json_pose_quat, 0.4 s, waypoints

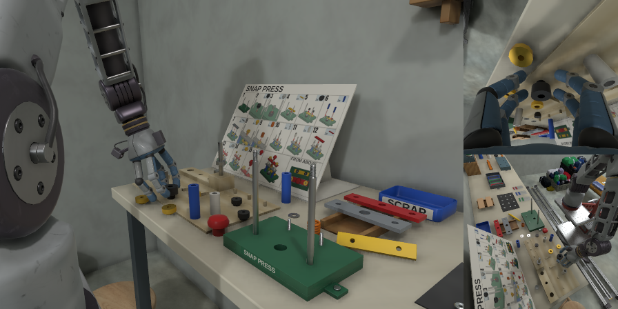R 637 393 849, 24 -27 -93, 76 65 1, 44, tips 18 -30 146, 18 30 147, -18 30 147, -18 -31 147. Camera 325 -316 1104, 57 79 -22, 81 -59 -2
{"arm": {"position": [0.637, 0.393, 0.849], "rotation": [0.168, 0.410, 0.893, -0.074], "gripper": 0.044, "thumb": [0.018, -0.030, 0.146], "index": [0.018, 0.030, 0.147], "middle": [-0.018, 0.030, 0.147], "ring": [-0.018, -0.031, 0.147]}}

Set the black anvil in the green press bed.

{"arm": {"position": [0.650, 0.378, 0.855], "rotation": [0.002, 0.417, 0.909, 0.001], "ring": [-0.018, -0.030, 0.147]}}
